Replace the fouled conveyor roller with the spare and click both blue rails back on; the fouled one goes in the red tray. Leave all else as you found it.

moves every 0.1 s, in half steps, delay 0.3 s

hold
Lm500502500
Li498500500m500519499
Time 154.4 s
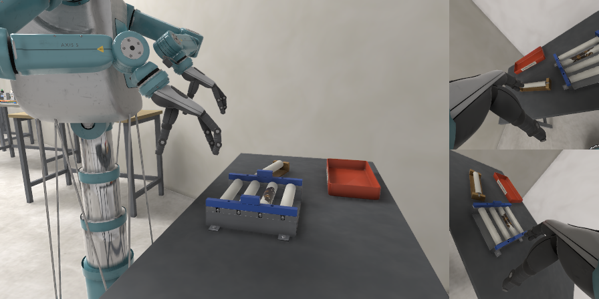C514 R481541417500600500599500513096t515488623i521606624m504606625e391490383 L485531502500600500401500487096t515512623i521394624m504394625e466475572

Li496500500m500544485
Li495500500m501556462
Lm502542456
Li498500500m502519468
hold
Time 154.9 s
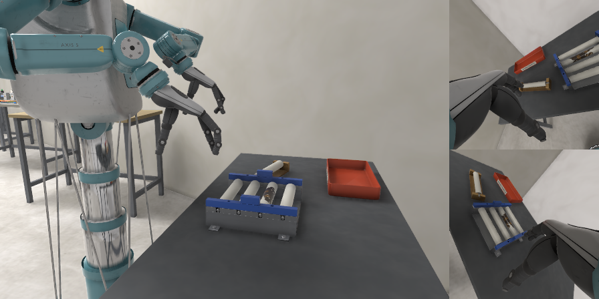C514 R481541417500600500599500513096t515488623i521606624m504606625e391490383 L485531502500600500401500487081t515512623i518394624m504437610e466475572

Lm500502493
Lm500500495
Rm500498500
Ri498500500m500481499
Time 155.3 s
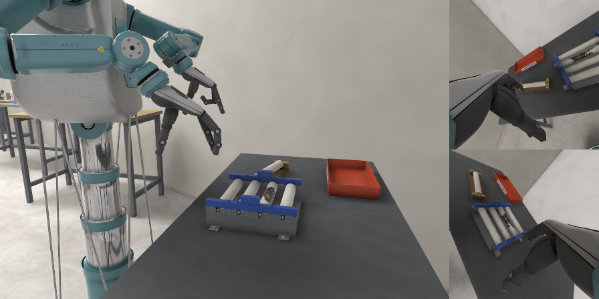C514 R481541417500600500599500513096t515488623i521606624m504606625e391490383 L485531502500600500401500487072t515512623i516395624m506456578e466475572

Ri496500500m500456485
Ri495500500m501444462
Rm502458456
Ri498500500m502481468
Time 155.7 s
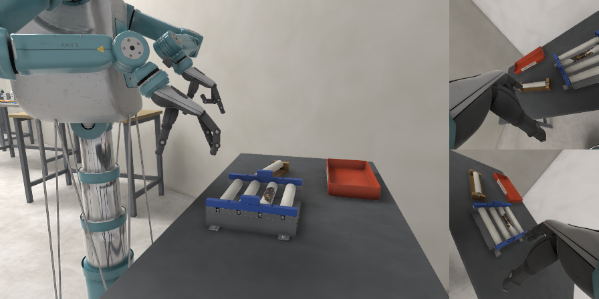C514 R481541417500600500599500513093t515488623i519606624m504585623e391490383 L485531502500600500401500487072t515512623i516394624m506456575e466475572

hold
Rm501498493
Rm500500495
Rm500500496 B500500497
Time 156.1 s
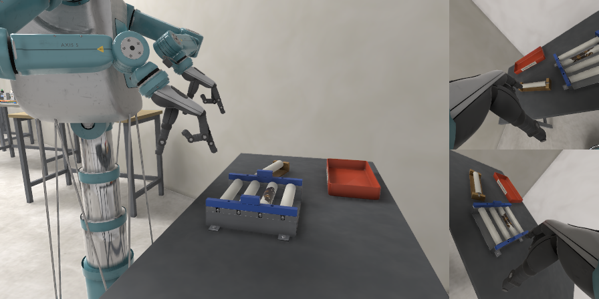C514 R481541417500600500599500513072t515488623i516605624m506544579e391490383 L485531502500600500401500487072t515512623i516394624m506456574e466475572

B502501489
B504503479
B506505468
B507506458
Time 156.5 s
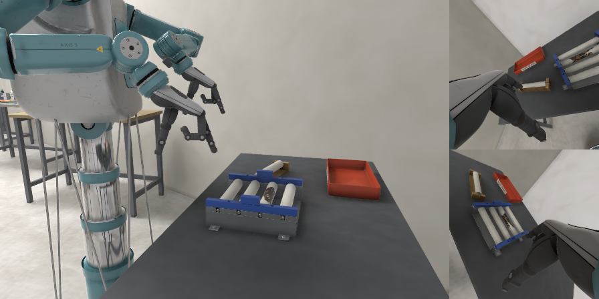C514 R480541416500600500599500512072t515488623i516605624m506544574e390490383 L485531501500600500401500488072t515512623i516394624m506456574e468475571

B508507449
B510508441
B512509434
B513509429
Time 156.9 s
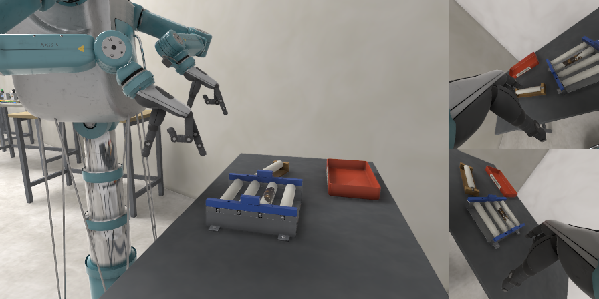C514 R472541409500600500600500500072t515488623i516605624m506544574e378490388 L487531494500600500400500500072t515512623i516394624m506456574e478475565

B513509425
B513510422
B513510421
B514510422
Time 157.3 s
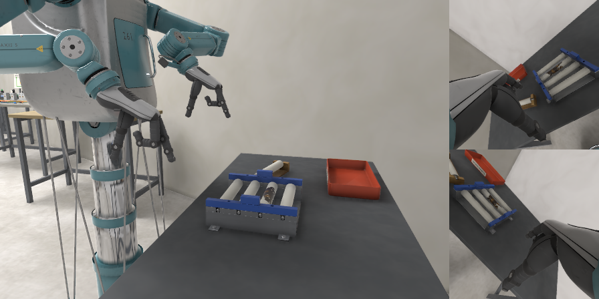C514 R456541400500600500598500479072t515488623i516605624m506544574e360490399 L489531480500600500402500521072t515512623i516394624m506456574e495475551

B514510424
B513510427
B511509432
B510508439
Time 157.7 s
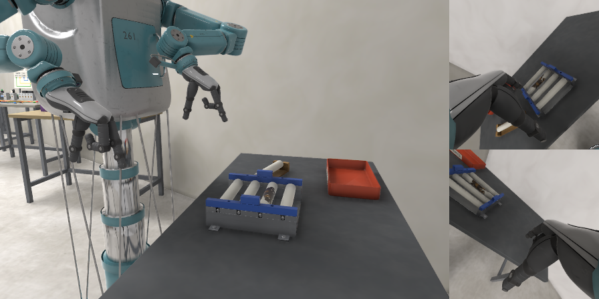C514 R436541394500600500590500456072t515488623i516605624m506544574e342490416 L487531464500600500410500544072t515512623i516394624m506456575e510475531

B509507446
B508506455
B506504464
B504503474
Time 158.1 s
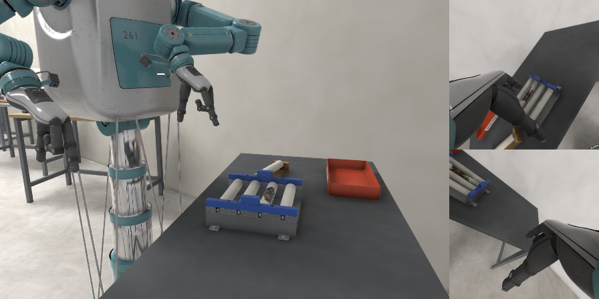C514 R419541393500600500580500440072t515488623i516605624m506544574e331490432 L482531451500600500420500560072t515512623i516394624m506456574e518475513

B503502485
hold
hold
hold
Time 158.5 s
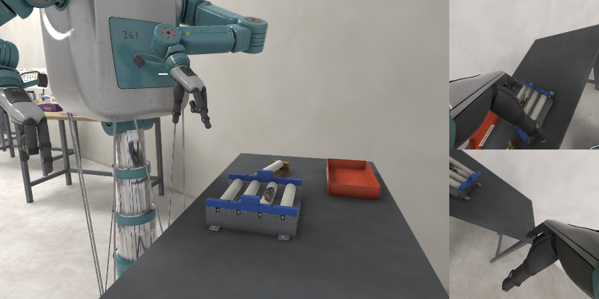C514 R412541393500600500575500433072t515488623i516605624m506544574e328490440 L480531446500600500425500567072t515512623i516394624m506456574e521475505

hold
hold
hold
R523504507500498500500t500501500i499499500 L521512508500494500500t500499500i500501500
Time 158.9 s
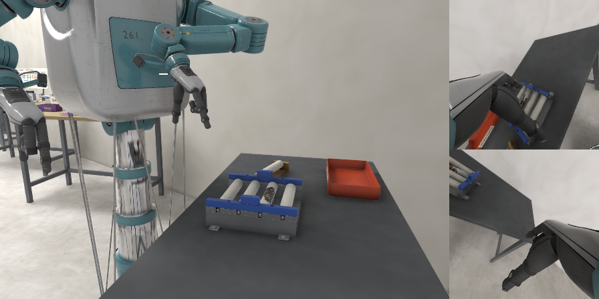C514 R412541393500600500575500433072t515488623i516605624m506544574e328490439 L480531446500600500425500567072t515512623i516394624m506456574e521475505

R548508514500494500500t500506501i499494501 L541524518500490500500t500494502i499506502
R578512520500490500500t500511501i500489501 L565538529500484500500t500488501i500511501
R595516523500488500500t500515501i500486501 L582546537500478500500t500485501i500515501e533512558
R605518527500486500500t500513500i500486500 L592552541500476500500t500488500i500512500e533510562
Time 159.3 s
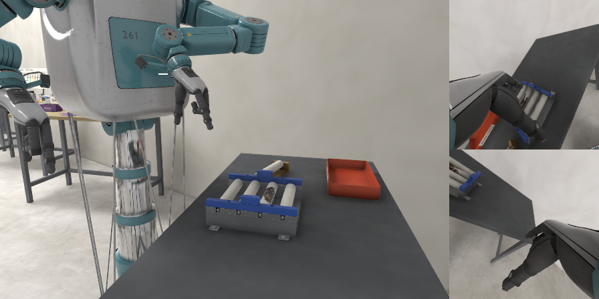C514 R417542395500600500576500435069t515490623i515603624m506544574e331493437 L484533448500600500423500564069t515511623i516396624m506456574e523476508

R607518528500486500500t500505500i500498500 L592552541500476500500t500490500i500509500e528510563
R607516528500486498500t500512500i500487500m500500499 L592552541500476500500t500495500e523510560
R608516530500486498500t500504500i500497500m499500500 L591552543500476500500t500495500i500504500e519508557
R606518529500488500500t500514500i501486500m500500499 L591552543500476500500t501484499i501515499m500500497e516508554
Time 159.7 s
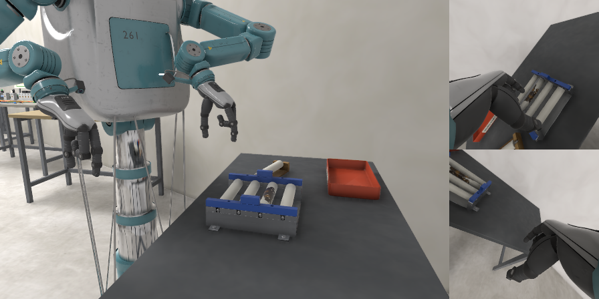C514 R438546400499600500582501442046t515505624i515588625m506544574e348505430 L502544456500600500414500550046t515495625i515412625m506456574e529478521

R607518528500488500500t500499500i500502500m500500501 L588552540500476500500t500499500i500502500m500501500e511508547
R607518528500486498500 L575554533500480500500i499497500
R607518528500486498500 L556556526500486500500t499507500m500500501
R604518529500486498500 L530554512500492498500
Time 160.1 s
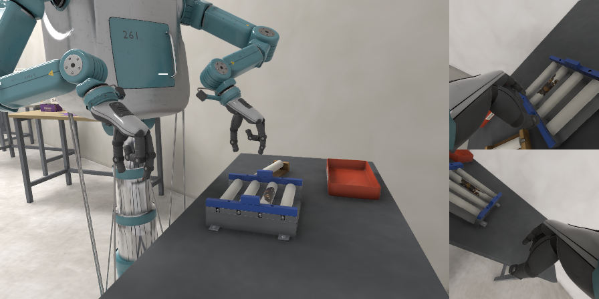C514 R461550406499600500587501450032t515514625i516578626m506544574e369514429 L521555464500600500406500534029t516484624i516423625m506456573e533480532

R604518529500486498500 L509550504i500499500
R607518528500488498500 L500540500
R607516528500488500500 L498528500
R606516529498486500500e595476497 L500516500
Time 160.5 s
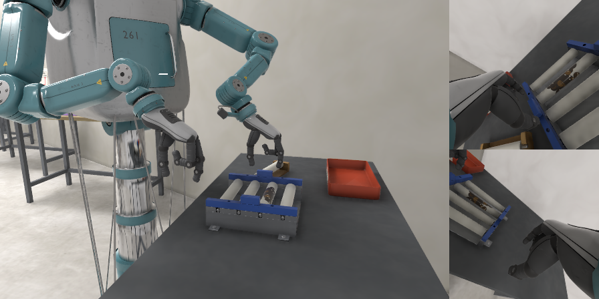C514 R483554411500600500591500460040t515510624i515584625m506544575e390516429 L529566468500600501404500528040t515491624i515416626m506456574e531484534

R602520529498486498500e591470496
R585528521500490498500
R566538517500492498500
R537544509
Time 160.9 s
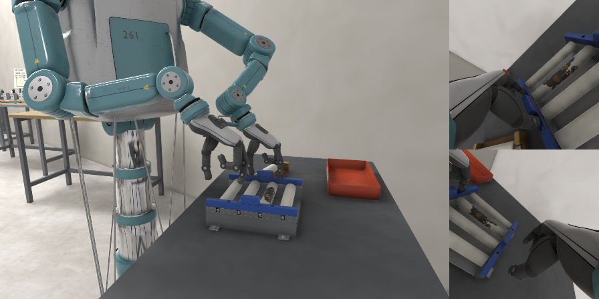C514 R506558417499600500595500469040t515509624i515584625m506544575e411512430 L529570468500600500404500528040t515491624i515416626m506456574e529487534

R513546505
R500540500
R496530499
R498516500
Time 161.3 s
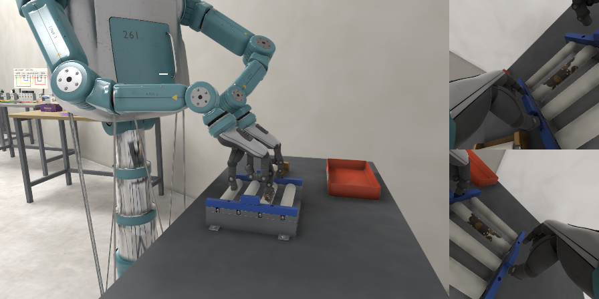C514 R516566420500600500596500472040t515509624i515584625m506544575e421509433 L529570468500600500404500528040t515491624i515416626m506456574e529487534

hold
hold
R500500500
Rt500503500i500497500 Lt500497500i500502500
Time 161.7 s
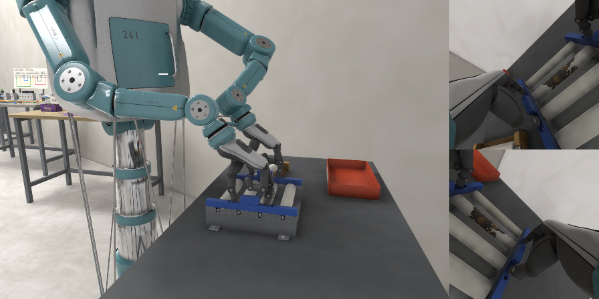C514 R515570420500600500596500472040t515509624i515584625m506544575e421509434 L529570468500600500404500528040t515491624i515416626m506456574e529487534

Rt500505500i500495500 Lt500495500i500504500
Ri500495500 Li500504500
Rt500504500i500495500 Lt500496500i500505500
Rt500503500i500495500 Lt500497500i500505500
Rt500503500i500495500 Lt500497500i500505500
Rt500504500i500495500 Lt500497500i500506500
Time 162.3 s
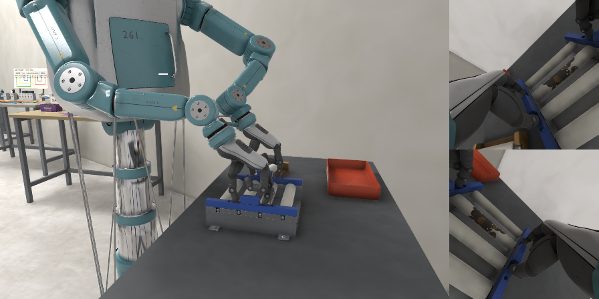C514 R515570420500600500596500472033t515514624i515579625m506544575e421509434 L529570468500600500404500528034t515487624i515419626m506456574e529487534

Rt500504500i500495500 Lt500496500i500506500
Rt500504500i500499500 Lt500496500i500506500
Ri500495499m500500499 Lt501500500i500502500
Rt501514498i502485497m500500497 Lt501490499i501511498m500500499
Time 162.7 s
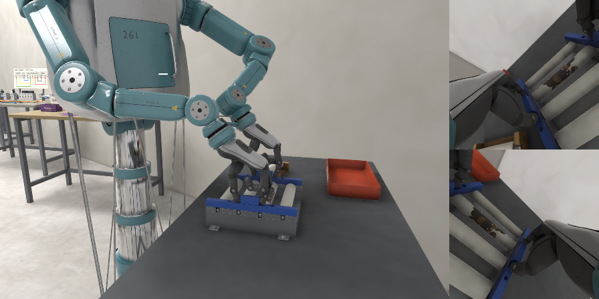C514 R515570420500600500596500472027t515517624i515575626m506544575e421509434 L529570468500600500404500528027t515483624i515425626m506456574e529487534

Rt502524494i503475493 Lt502480495i503521494m500500497
R500498500t502527493i503473492m500500497 L498498500t502472493i504528491
R500488500t502528492i503472491m500500497 L498488500m500500497
R500474500m500500497 L498478500t502472493i504528491m500500497e510484502
R500460500m500500497 L498468500i503528491m500500497e512480502
R497460495m500500497 L500470502m500500497e511482506
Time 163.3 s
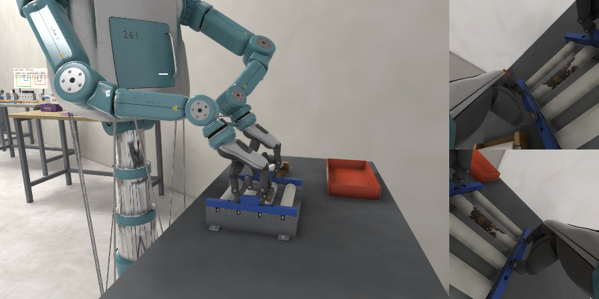C514 R515570420500600500596500472024t515520624i515573625m506544571e421510434 L529570468500600501404500528023t516481624i516428625m506456571e530486534

R492468470 L504466509e513482515
R485474442m500500497 L508468522t503472492m500500497e517480526
R478488418 L511490545500500502500e516486544
R474504405m500500497 L516520562m500500497e510498553
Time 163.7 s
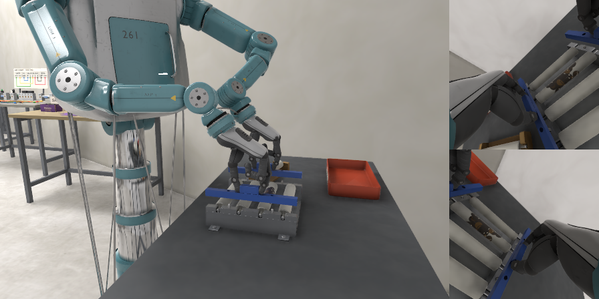C514 R515562417500600500596500472023t515520624i514572625m506544567e419509431 L529563468500600500404500528024t515481624i515428625m506456567e532482535

R475530409502500500500 L512554551e497516536
R478554424 L507574528e484530509
R487572454m500501499 L502572509m500499499e479534492
R495576483 L500558502e482530488
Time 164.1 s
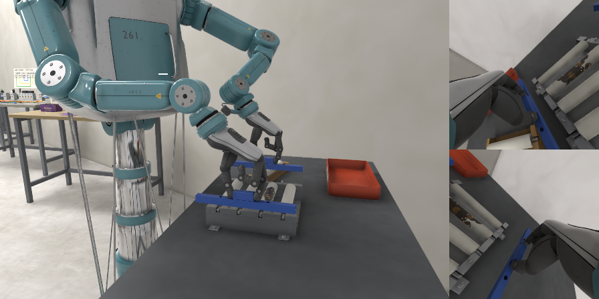C514 R509563399500600500596500472023t515520624i514572625m506544564e417506423 L532566479500600500404500528023t515481624i515428625m506456564e534482544

R498564500 L500542502e486522489
R500544502 L500528500
R500530502 L500522500
R502522500 L500518498
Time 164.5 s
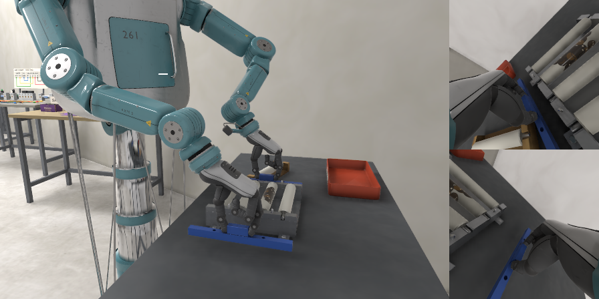C514 R508578393500600501596500472024t515520624i514572625m506545563e423503424 L532579480499600500404499528024t515481624i515428625m506455563e530488542

R502512498
L500502500
Rt501527492i505472491
hold
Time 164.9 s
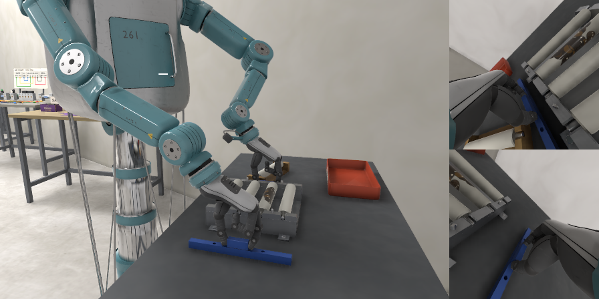C514 R508583393500600501596500472024t515520624i514572625m506545563e428500426 L533583480500600500404500528024t515481624i515428625m506455563e529490541

Lt501479495i503522494
Lt500493499i501507499
Lt500501500i500499500
Lt500501500i500499500
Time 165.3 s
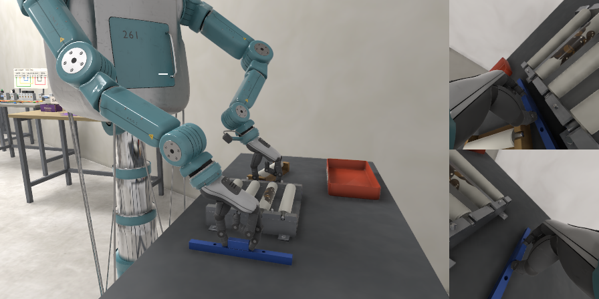C514 R508583393500600501596500472024t515520624i515572625m506545563e428500426 L532583480500600500404500528024t515481624i515428625m506455563e529490541

Lt500501500i500498500
Lt500502500i500498500
Lt500505500i500495500m500500502
Lt500507500i500492500m500501505
Lt500505500m500502507
Lt500502500i500496500m500501507
